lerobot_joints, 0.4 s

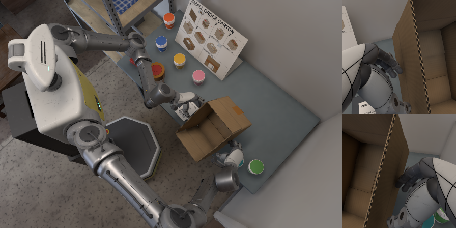R joints 76 88 -125 105 38 14 84, 562 -411 214, -10 49 -87, 99 17 -2, 60, tips 12 13 134, 25 89 136, 6 89 135, -11 89 131. L joints 50 12 -79 108 5 -83 123, 522 -190 211, 9 -53 -84, -98 -19 2, 60, tips 12 -13 134, 25 -89 136, 7 -89 135, -11 -90 131. Torso joints 848. Base. Camera 319 -529 1374, 7 32 -95, 91 -42 -7
{"right_j1.pos": 76.1, "right_j2.pos": 87.9, "right_j3.pos": -124.8, "right_j4.pos": 104.6, "right_j5.pos": 37.6, "right_j6.pos": 14.2, "right_j7.pos": 84.5, "right_grip.pos": 58, "right_thumb_x.pos": 12.4, "right_thumb_y.pos": 12.9, "right_thumb_z.pos": 134.2, "right_index_x.pos": 24.7, "right_index_y.pos": 88.6, "right_index_z.pos": 135.8, "right_middle_x.pos": 6.3, "right_middle_y.pos": 89.1, "right_middle_z.pos": 135.3, "right_ring_x.pos": -11.5, "right_ring_y.pos": 88.9, "right_ring_z.pos": 131.1, "left_j1.pos": 50.0, "left_j2.pos": 12.2, "left_j3.pos": -78.8, "left_j4.pos": 108.0, "left_j5.pos": 4.8, "left_j6.pos": -83.4, "left_j7.pos": 123.3, "left_grip.pos": 58, "left_thumb_x.pos": 12.4, "left_thumb_y.pos": -13.1, "left_thumb_z.pos": 133.9, "left_index_x.pos": 24.9, "left_index_y.pos": -88.9, "left_index_z.pos": 135.6, "left_middle_x.pos": 6.6, "left_middle_y.pos": -89.0, "left_middle_z.pos": 135.5, "left_ring_x.pos": -11.5, "left_ring_y.pos": -89.6, "left_ring_z.pos": 131.2, "t1.pos": 848.1, "forward.pos": 0.0, "left.pos": 0.0, "turn_left.pos": 0.0}

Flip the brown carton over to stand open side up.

{"right_j1.pos": 70.2, "right_j2.pos": 83.5, "right_j3.pos": -119.9, "right_j4.pos": 100.8, "right_j5.pos": 41.0, "right_j6.pos": 14.0, "right_j7.pos": 81.1, "right_grip.pos": 58, "right_thumb_x.pos": 12.2, "right_thumb_y.pos": 13.1, "right_thumb_z.pos": 134.2, "right_index_x.pos": 28.0, "right_index_y.pos": 88.7, "right_index_z.pos": 135.2, "right_middle_x.pos": 6.3, "right_middle_y.pos": 89.2, "right_middle_z.pos": 135.3, "right_ring_x.pos": -11.5, "right_ring_y.pos": 88.8, "right_ring_z.pos": 131.1, "left_j1.pos": 48.9, "left_j2.pos": 12.7, "left_j3.pos": -80.2, "left_j4.pos": 103.0, "left_j5.pos": 3.4, "left_j6.pos": -76.9, "left_j7.pos": 123.4, "left_grip.pos": 58, "left_thumb_x.pos": 12.6, "left_thumb_y.pos": -12.9, "left_thumb_z.pos": 133.9, "left_index_x.pos": 28.0, "left_index_y.pos": -89.1, "left_index_z.pos": 135.8, "left_middle_x.pos": 6.6, "left_middle_y.pos": -89.4, "left_middle_z.pos": 135.4, "left_ring_x.pos": -11.5, "left_ring_y.pos": -89.4, "left_ring_z.pos": 131.2, "t1.pos": 848.0, "forward.pos": -0.1, "left.pos": 0.0, "turn_left.pos": 0.0}
